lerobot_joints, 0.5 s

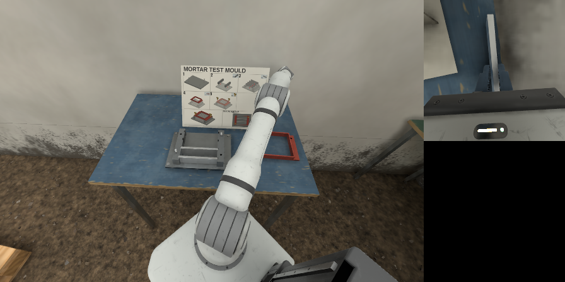R joints 66 70 41 32 57 -126, 481 -693 31, 51 -5 -86, 61 -69 40, 14. Torso joints 493. Base. Head -40 50. Camera -17 101 670, 49 -42 -76, -64 -77 0
{"j1.pos": 65.8, "j2.pos": 69.6, "j3.pos": 41.0, "j4.pos": 32.0, "j5.pos": 57.2, "j6.pos": -126.4, "grip.pos": 13, "t1.pos": 492.8, "forward.pos": 0.0, "left.pos": 0.0, "turn_left.pos": 0.0, "pan.pos": -40.0, "tilt.pos": 49.7}

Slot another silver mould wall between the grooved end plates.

{"j1.pos": 66.9, "j2.pos": 66.9, "j3.pos": 43.2, "j4.pos": 31.9, "j5.pos": 58.4, "j6.pos": -127.3, "grip.pos": 0, "t1.pos": 492.8, "forward.pos": 0.0, "left.pos": 0.0, "turn_left.pos": 0.0, "pan.pos": -39.9, "tilt.pos": 49.7}
